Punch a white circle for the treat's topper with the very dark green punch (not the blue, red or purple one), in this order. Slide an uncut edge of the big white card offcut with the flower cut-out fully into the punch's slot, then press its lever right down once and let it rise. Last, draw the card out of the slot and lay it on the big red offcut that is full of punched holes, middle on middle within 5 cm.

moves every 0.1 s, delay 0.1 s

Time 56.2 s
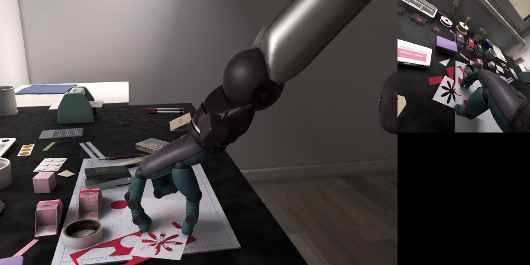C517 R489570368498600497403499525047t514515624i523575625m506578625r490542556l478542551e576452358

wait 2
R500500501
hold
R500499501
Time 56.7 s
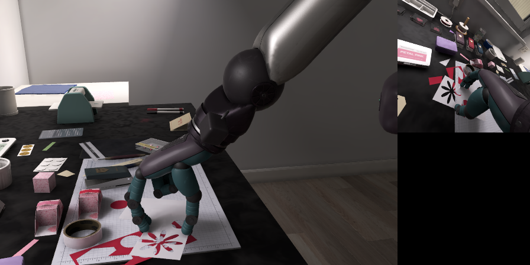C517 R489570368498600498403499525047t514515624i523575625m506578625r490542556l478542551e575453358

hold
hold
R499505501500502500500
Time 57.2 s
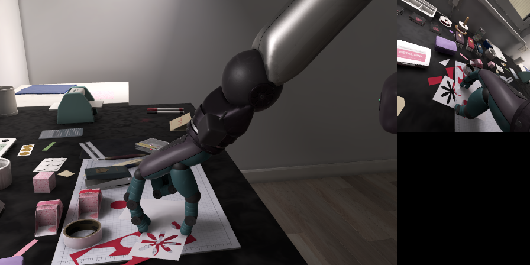C517 R488571368498600498404499526047t514515624i523575625m506578625r490542556l478542551e575454357

R498515500500504500500
R498515500500504500500
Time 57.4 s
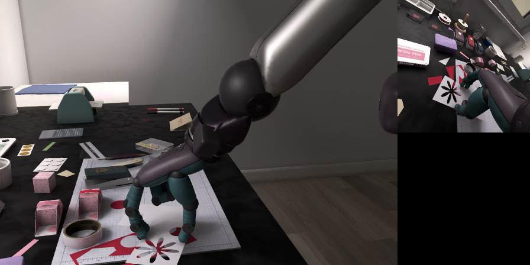C517 R487574368498600498404499529047t514515624i523575625m506578625r490542556l478542551e575458355

R498515500500503500500
R499514500
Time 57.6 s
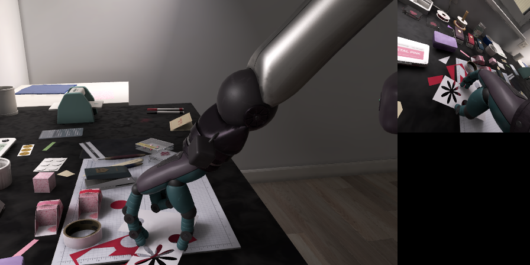C517 R487577368499600498405499531047t514515624i523575625m506578625r490542556l478542551e574461353

R500511500500501501500
hold
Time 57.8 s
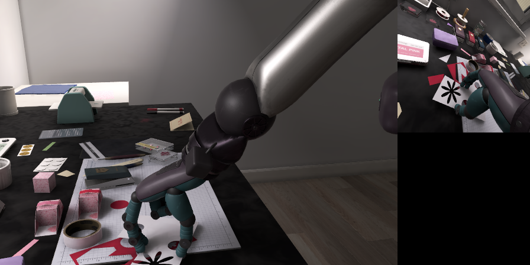C517 R487579368498600498405499532047t514515624i523575625m506578625r490542556l478542551e573463352

hold
R501500501
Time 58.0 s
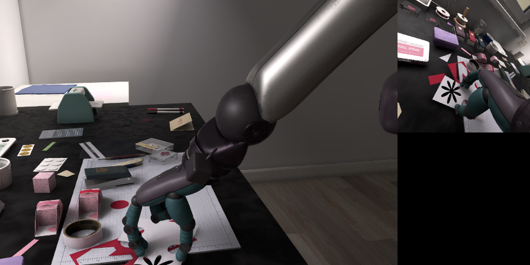C517 R487580368498600498405499532047t514515624i523575625m506578625r490542556l478542551e574464352

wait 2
Rt501505500i500497500m500499500r500501500l500499501
Rt501499500i500504500m500504500r500500503l501498503
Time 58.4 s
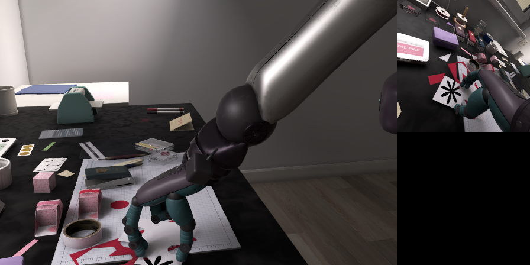C517 R487580368498600498405499532047t514515624i523575625m506578625r490542556l478542551e573464352

Rt501493500i500511500m500509500r500498508l501498506
Rt500490500i500513500m500510500
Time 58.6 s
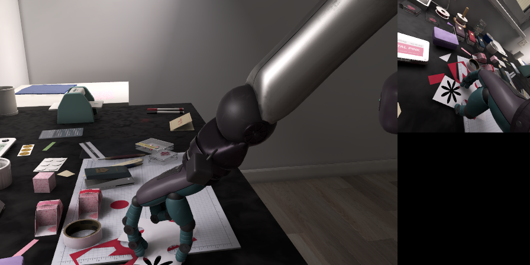C517 R487580368498600498405499532053t515513624i523579625m506582625r490541560l479540554e573464352

Rr500499503l500499503
Rt500496500r500500502l500500502
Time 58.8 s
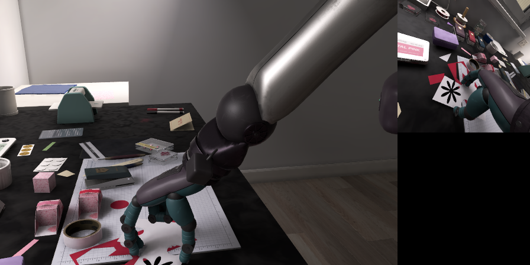C517 R487580368498600498405499532066t515507624i523587625m506588625r490540563l479540557e573464352

Rr500500502
Rl500500502
Rr500500502
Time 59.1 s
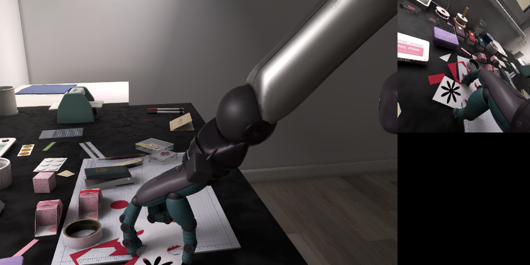C517 R487580368498600498405499532068t515505624i523588625m506589625r490540565l478540558e573464352

Rr500500501e497498503
Rl501500501
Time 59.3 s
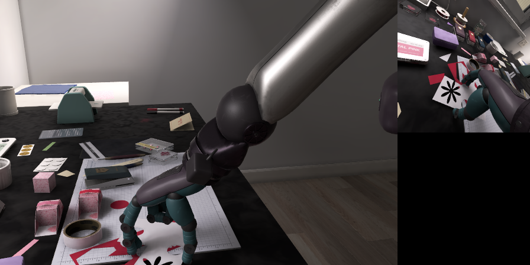C517 R487580368498600498405499532068t515505624i523588625m506589625r490540566l478539559e573463352

Re495496505
hold
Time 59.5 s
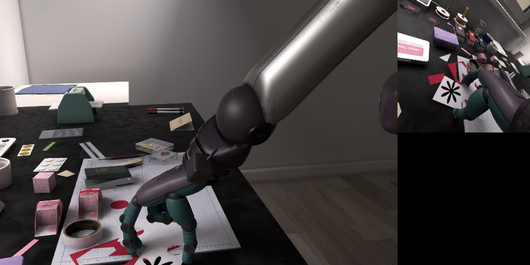C517 R487580368498600498405499532068t515505624i523588625m506589625r490540566l479539560e573463353

hold
Re496496505
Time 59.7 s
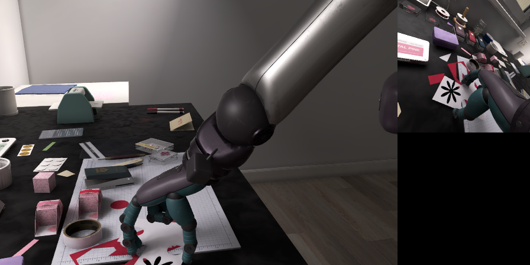C517 R487580368498600498405499532068t515505624i523588625m506589625r490540566l479539560e572462354

hold
hold
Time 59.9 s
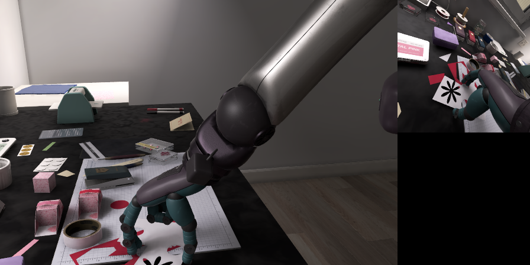C517 R487580368498600498405499532068t515505624i523588625m506589625r490540566l479539560e571461355

Re494495507
hold
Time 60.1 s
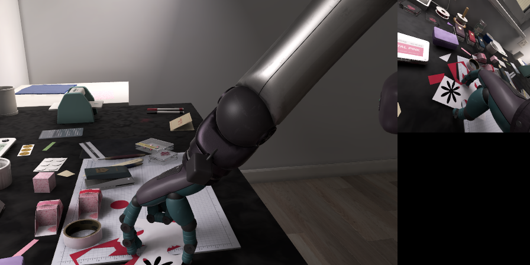C517 R487580368498600498405499532068t515505624i523588625m506589625r490540566l479539560e571461355

hold
Re493495508
